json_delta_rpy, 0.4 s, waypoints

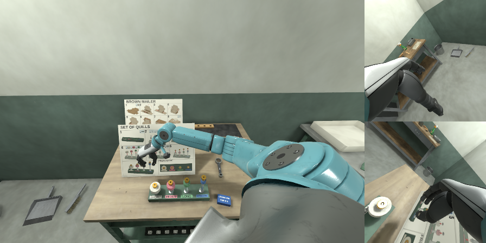R 502 -249 969, 0 0 -100, 71 70 0, 29, tips 15 25 124, 24 68 125, 6 68 125. L 330 461 1231, 1 0 -100, -87 -50 -1, 96, tips 15 12 123, 21 -106 124, 4 -106 125. Base. Head -46 36. Camera 86 -63 1542, 56 -58 -59, -72 -70 0

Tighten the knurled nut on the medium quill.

{"right": {"position": {"x": -29.0, "y": -6.3, "z": 3.6}, "rotation": {"roll": 0.0, "pitch": -0.2, "yaw": 31.2}, "grip": 0.29, "thumb": {"thumb_x": 0.2, "thumb_y": 0.1, "thumb_z": 0.0}}, "left": {"position": {"x": -0.2, "y": 0.2, "z": -0.1}}, "base": {"forward": -0.1, "left": -0.2, "turn_left": 0.0}, "head": {"pan": 0.1, "tilt": 0.0}}
